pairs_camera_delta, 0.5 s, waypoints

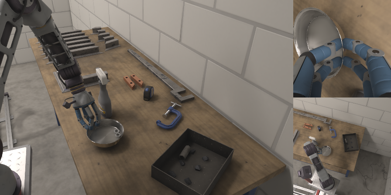R -226 117 1040, 33 93 17, -78 17 60, 0, tips 18 -6 146, 18 7 146, -18 6 146, -18 -6 146. Base. Camera 1623, 0 -84 -55

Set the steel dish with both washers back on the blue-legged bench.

position x=+0 y=+4 z=+2 rotation rx=+0.0 ry=+0.0 rz=-0.2 thumb thumb_x=+2 thumb_y=+30 thumb_z=-21 index index_x=-3 index_y=-42 index_z=-34 middle middle_x=-3 middle_y=-35 middle_z=-23 ring ring_x=-3 ring_y=+39 ring_z=-30 | base forward=+0 left=+0 turn_left=+0.0
